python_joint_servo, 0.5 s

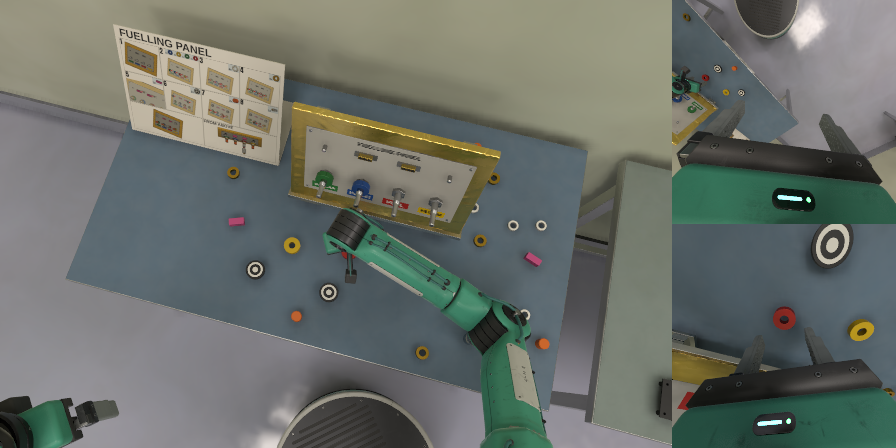R joints 35 29 -40 89 38 -100 45, 613 -251 79, 6 -7 -100, 21 98 -5, 59. L joints 152 46 -116 107 134 -99 55, 441 238 634, 0 0 -100, 0 100 0, 110. Torso joints 808. Base. Camera 371 -102 1324, 24 -11 -97, -42 -91 0
right.servo_j([0.613, 0.506, -0.696, 1.559, 0.664, -1.739, 0.794])
right.gripper.move(0.059)
left.servo_j([2.649, 0.806, -2.033, 1.871, 2.344, -1.732, 0.956])
left.gripper.move(0.110)
torso.move(0.808)
base.move(0.000, 0.000, 0.000)

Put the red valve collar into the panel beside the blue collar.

right.servo_j([0.601, 0.488, -0.688, 1.473, 0.723, -1.704, 0.714])
